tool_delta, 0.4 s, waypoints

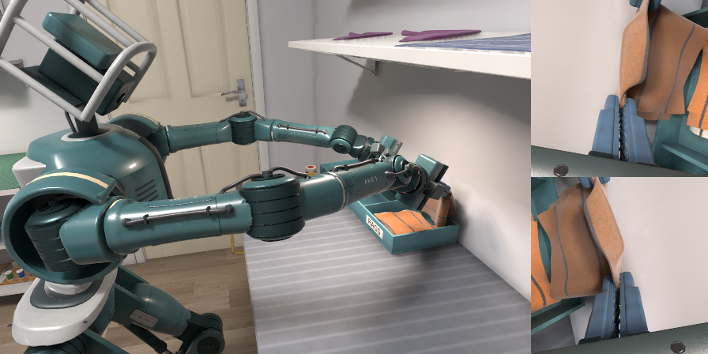R 386 362 715, 76 44 47, 47 -88 8, 4. L 370 363 821, 87 43 -25, -46 88 -9, 4. Base. Camera 498, -3 39 92, 100 7 0

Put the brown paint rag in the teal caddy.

R511444470524499508502 L512556470478500490502
